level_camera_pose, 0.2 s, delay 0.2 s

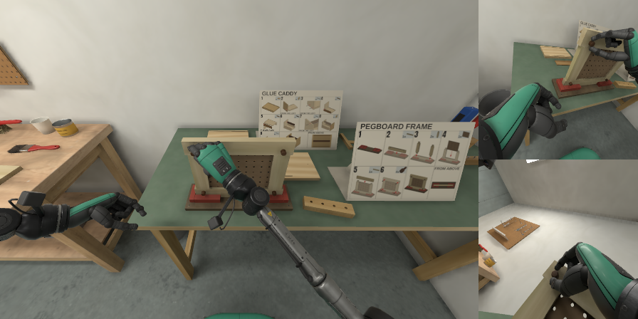R -131 306 376, -63 29 72, -34 -94 7, 9, tips 15 30 124, 16 62 125, 7 45 62, -10 43 56, -22 42 51. L -276 418 234, 75 66 -11, -6 -9 -99, 13, tips 15 -27 124, 15 -67 126, 7 -43 74, -10 -40 66, -22 -39 60. Base. Head 0 39. Camera 558, 0 66 75, 100 0 0
R467577344437529572466406507009t500500500i500500500m500500500r500500500l500500500 L431605308575566489494491401013t500500500i500500500m500500500r500500500l500500500 B500500500 E500500

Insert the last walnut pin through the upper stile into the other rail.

R467577344437529572466406507013t500497500i499505500m500498509r500497507l501497507 L431604308
